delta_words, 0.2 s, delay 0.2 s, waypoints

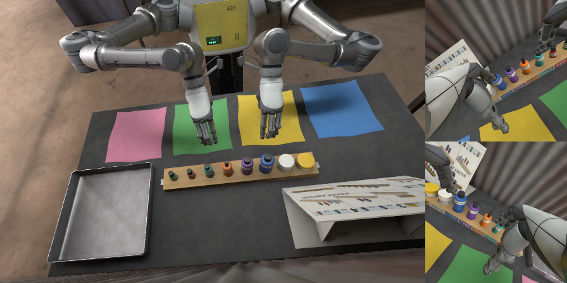R -77 587 394, 8 100 0, 7 0 -100, 104, tips 9 -10 133, 24 109 136, 7 113 135, -11 113 131. L 94 587 405, -8 100 -1, -7 0 100, 104, tips 9 10 133, 25 -112 135, 7 -113 136, -11 -113 132. Base. Camera 759, -11 86 49, 99 12 0

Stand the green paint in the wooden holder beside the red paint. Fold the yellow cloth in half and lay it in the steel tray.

R right 1 tipaway 0 close 1t500501500i500504499m500500500r500500500 L right 1 tipaway 0 close 1t500499500i501500501m500500500r500500500 B434581497
